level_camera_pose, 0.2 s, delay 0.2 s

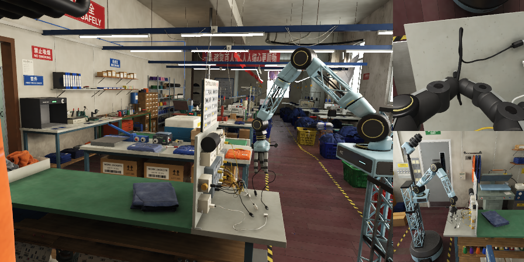R 445 493 1745, 13 99 -6, -38 0 -93, 0, tips 0 -10 176, 30 95 176, 0 8 179, -30 95 176. Base. Camera 702, 0 15 99, 100 -3 0
R611623686513599494462500407000t500500500i500500500m500500500r500500500 B500500500

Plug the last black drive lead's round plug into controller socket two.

R617633693514599494460500408000t500515493m500476488
